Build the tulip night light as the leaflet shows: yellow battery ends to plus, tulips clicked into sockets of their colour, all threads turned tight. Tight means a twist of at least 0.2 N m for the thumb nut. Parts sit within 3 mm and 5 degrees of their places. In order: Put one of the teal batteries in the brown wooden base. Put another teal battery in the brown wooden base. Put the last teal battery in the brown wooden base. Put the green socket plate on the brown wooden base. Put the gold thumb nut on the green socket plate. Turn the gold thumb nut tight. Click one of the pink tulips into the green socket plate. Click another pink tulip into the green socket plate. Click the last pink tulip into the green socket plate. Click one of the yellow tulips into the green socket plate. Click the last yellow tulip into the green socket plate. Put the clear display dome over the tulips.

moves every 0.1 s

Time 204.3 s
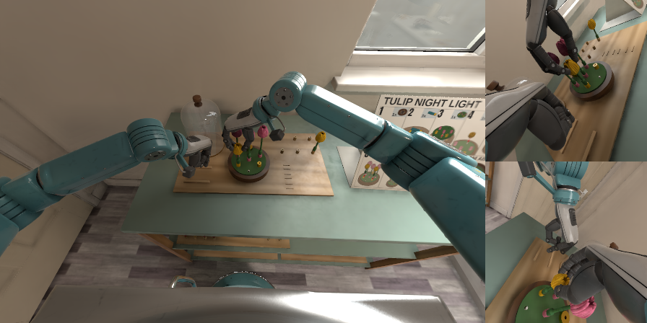C554 R497601338496600498405497530020t515529624i525563626m505564625e582564295 L471612330500600500450500413000t521456580i518453624m506457574e393573278

Rt500499500i500502500
Rt500498500i500502500m501502500
Rt500498500i500502500m500502500
Rt500495500i500505500m500506500
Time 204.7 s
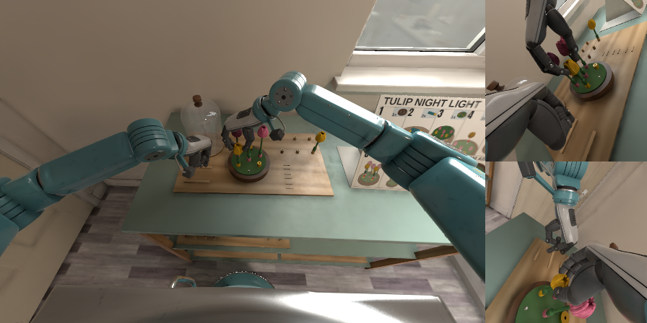C554 R497600338496600498405497530026t515526624i525567626m506567626e582564295 L471612330500600500450500413000t521456580i518453624m506457574e393573278

Rt500496500i499505500
Rt500498500i499503500m500503500
hold
R500498500
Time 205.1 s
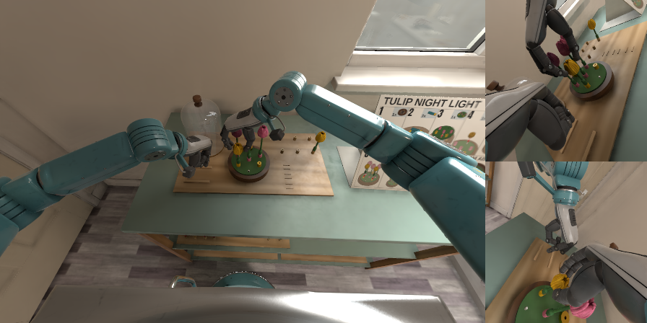C554 R497600338496600498405497530033t515523624i524570626m506571626e582564295 L471612330500600500450500413000t521456580i518453624m506457574e393573278

R501487499
R503476497500502500500
R513474488500508500500e519487498
R525478480500515500500
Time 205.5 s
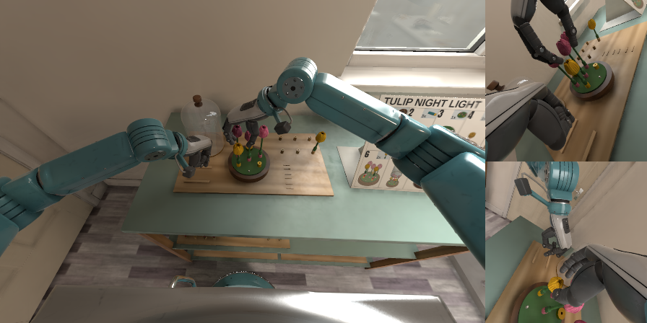C554 R501592334496600499407497538033t515523624i524570626m506571626e586561295 L471612330501600500450500413000t521456580i518453624m506457574e393573278

R535481481500522500500
R541484490500526499500
R546489507499529499500
R548493523499531499500
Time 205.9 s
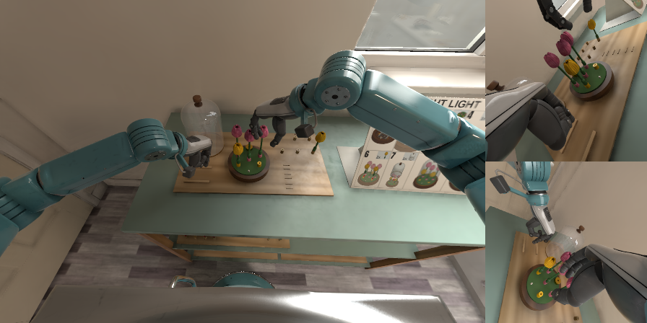C554 R519586333497600500429498570033t515523624i524570626m506571626e601558288 L471612330500600500450500413000t521456580i518453624m506457574e393573278

R549495531499532499500
R549496532500531499500
R549502530500530499500
R549509527500529499500
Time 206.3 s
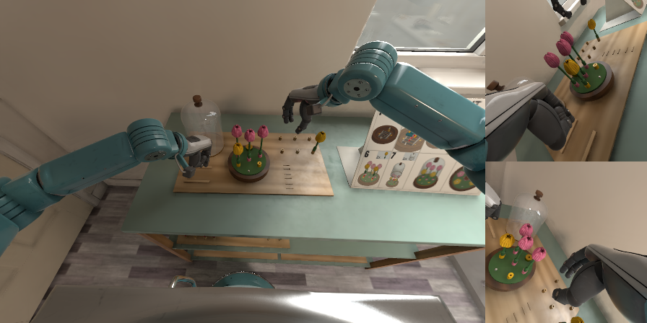C554 R540585346498600501467499594033t515523624i524570626m506571626e607556284 L471612330500600500450500413000t521456580i518453624m506457574e393573278

R549518524499527499500e511501490
R548526520500525499500e511504489
R547529518500524499500
R544528517500522499500
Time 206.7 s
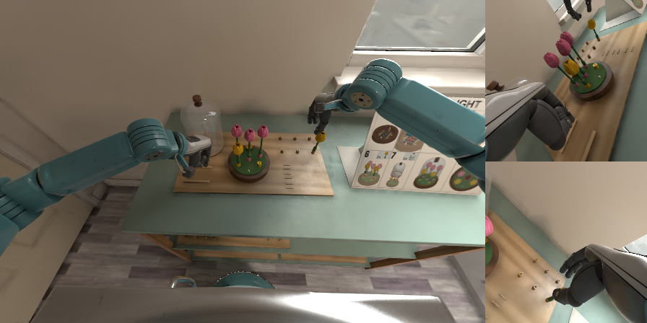C554 R558594354499600500499500600033t515523624i524570626m506571626e612558279 L471612330500600500450500413000t521456580i518453624m506457574e393573278

R534522513500517499500
R523515509500512499500
R513508505500507499500
R506504502500503499500
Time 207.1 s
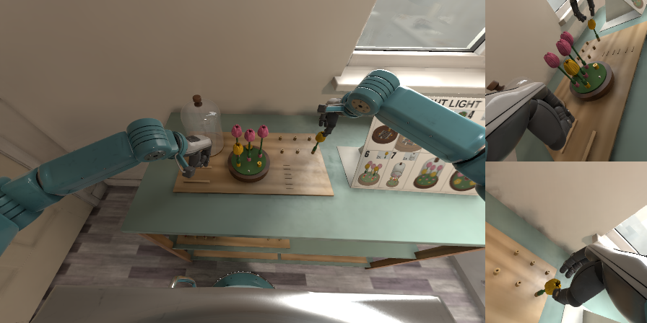C554 R569601358500600500519500598033t515523624i524570626m506571626e612560277 L471612330500600500450500413000t521456580i518453624m506457574e393573278

R502502501500501500500
hold
hold
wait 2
R499507499
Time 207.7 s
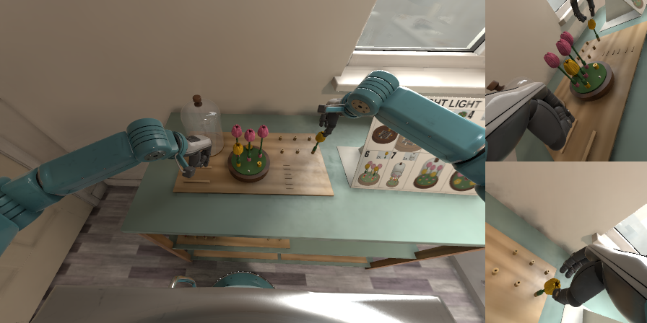C554 R570602358500600500520500598033t515523624i524570626m506571626e612560277 L471612330500600500450500413000t521456580i518453624m506457574e393573278

R499515499
R499519499
R500516500
R500509500
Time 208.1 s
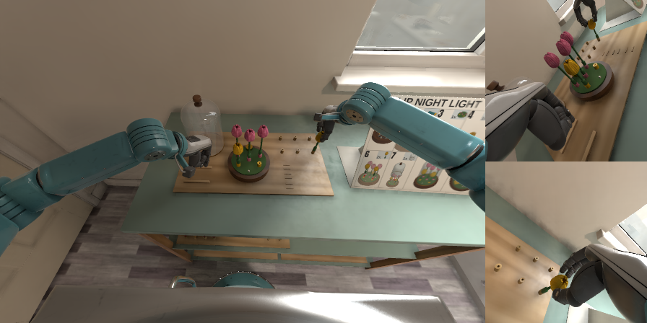C554 R569608358500600500520500598033t515523624i524570626m506571626e612563277 L471612330500600500450500413000t521456580i518453624m506457574e393573278

R500503500
hold
hold
Rt500503500i500496500m500497500
Rt500506500i500494500m500494500
